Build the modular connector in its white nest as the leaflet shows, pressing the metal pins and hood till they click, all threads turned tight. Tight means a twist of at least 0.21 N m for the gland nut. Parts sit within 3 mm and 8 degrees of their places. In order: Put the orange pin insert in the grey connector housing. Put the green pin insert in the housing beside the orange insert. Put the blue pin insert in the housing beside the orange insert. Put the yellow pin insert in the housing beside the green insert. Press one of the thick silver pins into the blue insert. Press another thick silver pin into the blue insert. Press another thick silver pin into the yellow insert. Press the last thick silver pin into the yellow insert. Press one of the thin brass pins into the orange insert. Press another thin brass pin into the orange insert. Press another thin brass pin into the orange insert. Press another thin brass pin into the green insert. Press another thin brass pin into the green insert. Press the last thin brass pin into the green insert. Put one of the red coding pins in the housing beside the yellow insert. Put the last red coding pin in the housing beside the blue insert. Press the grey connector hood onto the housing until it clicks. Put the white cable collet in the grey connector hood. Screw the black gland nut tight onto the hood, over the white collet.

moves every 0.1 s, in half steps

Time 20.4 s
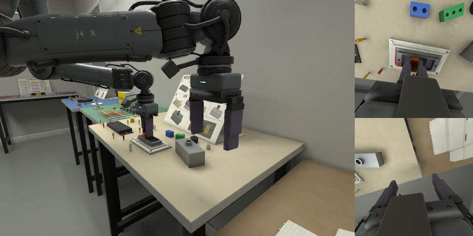C515 R514535335500600500550500413094e426489318 L466562418500600500561500421019e376493421

L499508498500500500510
hold
hold
hold
hold
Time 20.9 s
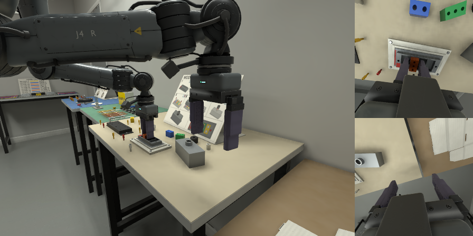C515 R514535335500600500550500413094e426489318 L466563418500600500561500421029e376493421

L501500502
hold
hold
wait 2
Le502500508
hold
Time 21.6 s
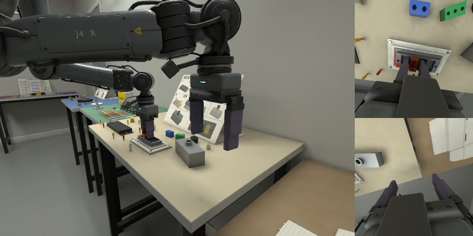C515 R514535335500600500550500413094e426489318 L466563418500600500561500421029e376493422

Le504500513
hold
Le508500512
L502500499500500500519
L502488501500498500500e507500504
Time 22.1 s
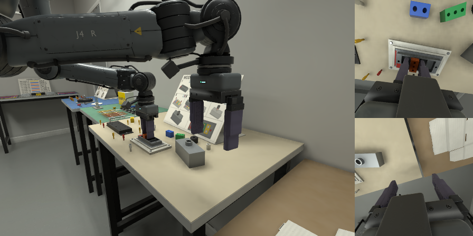C515 R514535335500600500550500413094e426489318 L466563418500600500561500421029e378493425

L504470499498496501500
L526468505498488501500
L555478512500476500500
L578486518500468500500
L585492520501466502500
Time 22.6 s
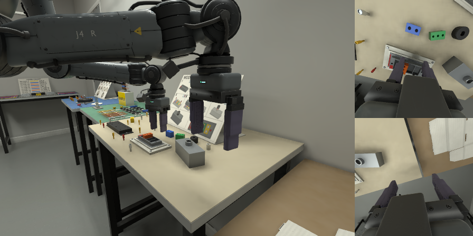C515 R514535335500600500550500413094e426489317 L479557421500600500576500435048e388492423

L582500517501468502500
L579502515502468499500
L566508515501472498500
L554512514499478498500e558478513
L531516508500484500500e539482514
